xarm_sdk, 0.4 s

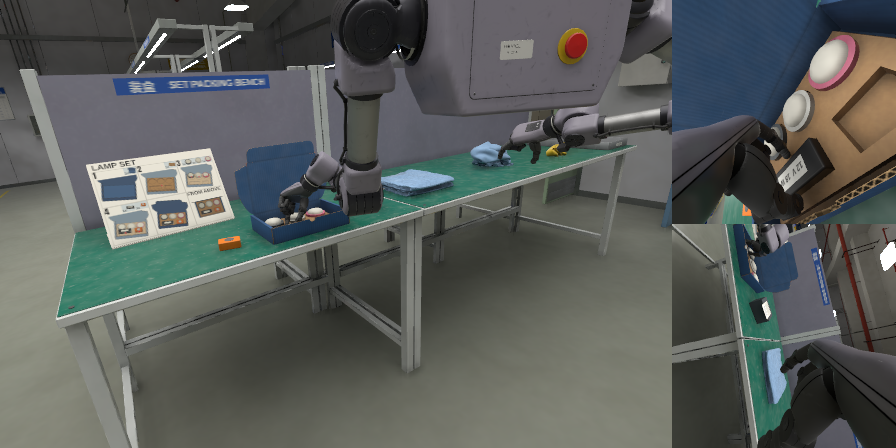R 436 -360 201, 62 -23 -75, 56 79 23, 56, tips 15 -2 124, 25 95 126, 5 43 74, -11 40 66, -27 37 59. L 527 378 40, -28 39 -88, -85 -53 4, 30, tips 15 -15 124, 23 -76 126, 5 -44 67, -12 -42 60, -28 -40 54. Base. Camera -589 381 410, 93 -13 -33, -16 -98 -7
right.set_servo_cartesian([435.7, -359.5, 200.7, 163.2, 38.7, 134.0])
right.set_gripper_position(493)
right.move_thumb(14.6, -1.8, 124.1)
right.move_index(24.9, 94.7, 125.6)
right.move_middle(5.0, 43.1, 74.0)
right.move_ring(-11.3, 40.3, 66.0)
right.move_little(-27.0, 37.4, 59.1)
left.set_servo_cartesian([526.5, 377.9, 39.8, 177.4, 28.5, -59.4])
left.set_gripper_position(268)
left.move_thumb(14.6, -14.9, 124.3)
left.move_index(23.1, -76.4, 125.8)
left.move_middle(5.0, -44.0, 67.4)
left.move_ring(-11.6, -42.0, 59.7)
left.move_little(-27.5, -39.5, 54.1)
base.move(0.0, 0.0, 0.0)

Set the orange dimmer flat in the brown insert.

right.set_servo_cartesian([435.7, -359.5, 200.8, 163.2, 38.7, 134.0])
right.set_gripper_position(499)
right.move_thumb(14.7, -2.4, 124.1)
right.move_index(24.2, 94.9, 125.5)
right.move_middle(5.0, 43.4, 73.5)
right.move_ring(-11.4, 40.3, 65.5)
right.move_little(-27.0, 37.5, 58.5)
left.set_servo_cartesian([526.5, 377.9, 44.8, 177.4, 28.5, -59.4])
left.set_gripper_position(265)
left.move_thumb(15.1, -15.4, 124.3)
left.move_index(22.6, -77.0, 125.7)
left.move_middle(5.0, -43.4, 72.8)
left.move_ring(-11.6, -40.7, 65.6)
left.move_little(-27.4, -37.9, 59.1)
base.move(0.2, 0.2, 0.0)
